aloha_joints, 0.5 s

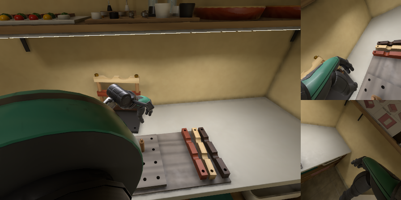R joints 73 28 -42 112 48 -116 54, 461 -90 425, 0 0 -100, 100 0 0, 96, tips 15 -12 123, 21 106 124, 4 106 125, -13 107 122, -28 104 102. L joints -33 31 48 132 38 -73 17, 314 502 202, 12 6 -99, -89 -44 -14, 36, tips 15 -21 124, 24 -72 126, 6 -72 125, -10 -40 66, -22 -39 59. Torso joints 388. Base. Head 56 33. Camera 54 77 617, 47 69 -55, 82 -57 -1
[-0.580, 0.543, 0.843, 2.311, 0.661, -1.277, 0.296, 0.37, 0.015, -0.021, 0.124, 0.024, -0.072, 0.126, 0.006, -0.072, 0.125, -0.010, -0.040, 0.066, -0.022, -0.039, 0.059, 1.270, 0.484, -0.733, 1.961, 0.833, -2.017, 0.936, 1.00, 0.015, -0.012, 0.123, 0.021, 0.106, 0.124, 0.004, 0.106, 0.125, -0.013, 0.107, 0.122, -0.028, 0.104, 0.102, 0.388, 0.000, 0.000, 0.000, 0.969, 0.570]

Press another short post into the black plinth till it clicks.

[-0.579, 0.544, 0.844, 2.304, 0.665, -1.273, 0.292, 0.37, 0.015, -0.021, 0.124, 0.024, -0.072, 0.126, 0.006, -0.072, 0.125, -0.010, -0.040, 0.065, -0.022, -0.039, 0.059, 1.273, 0.478, -0.738, 1.956, 0.830, -2.019, 0.938, 1.00, 0.015, -0.012, 0.123, 0.021, 0.106, 0.124, 0.004, 0.106, 0.125, -0.013, 0.107, 0.122, -0.028, 0.104, 0.102, 0.388, 0.067, -0.047, 0.212, 0.968, 0.570]
